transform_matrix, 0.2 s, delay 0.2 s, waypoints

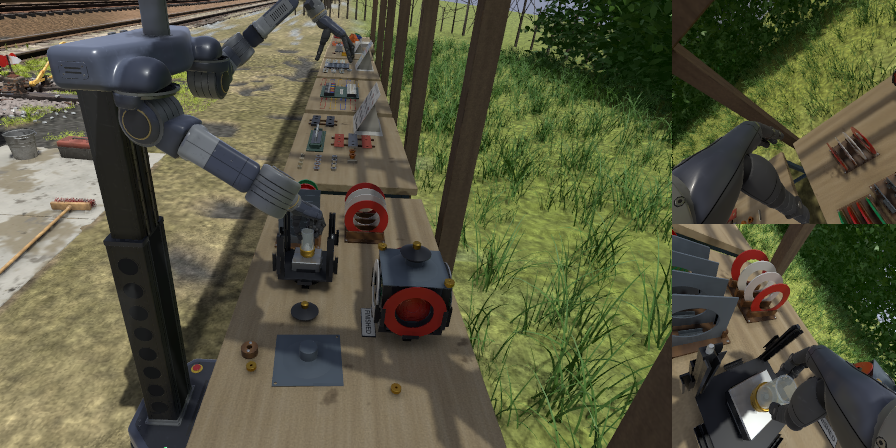R 396 62 153, 2 -1 -100, 87 50 2, 32, tips 15 22 124, 24 69 125, 6 69 125, -11 43 56, -22 42 51. L 446 518 617, 0 0 -100, -100 0 0, 96, tips 15 12 123, 21 -106 124, 4 -106 125, -13 -107 122, -28 -104 102. Base. Camera 480 -1100 841, 0 87 -48, 100 2 5
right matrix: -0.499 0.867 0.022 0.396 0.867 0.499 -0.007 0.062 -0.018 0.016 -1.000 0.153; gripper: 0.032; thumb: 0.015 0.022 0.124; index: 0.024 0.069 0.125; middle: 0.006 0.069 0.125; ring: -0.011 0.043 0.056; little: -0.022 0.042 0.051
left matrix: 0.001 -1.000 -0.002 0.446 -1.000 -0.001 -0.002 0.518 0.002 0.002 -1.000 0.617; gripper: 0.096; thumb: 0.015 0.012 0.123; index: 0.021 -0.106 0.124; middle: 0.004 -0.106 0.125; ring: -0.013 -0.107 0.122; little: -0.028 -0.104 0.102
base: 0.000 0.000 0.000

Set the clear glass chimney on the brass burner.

right matrix: -0.499 0.867 0.014 0.396 0.867 0.499 0.002 0.062 -0.005 0.013 -1.000 0.151; gripper: 0.036; thumb: 0.015 0.019 0.124; index: 0.024 0.071 0.125; middle: 0.006 0.071 0.125; ring: -0.011 0.043 0.055
left matrix: 0.001 -1.000 -0.001 0.446 -1.000 -0.001 0.000 0.519 0.000 0.001 -1.000 0.616
base: 0.001 0.000 0.000
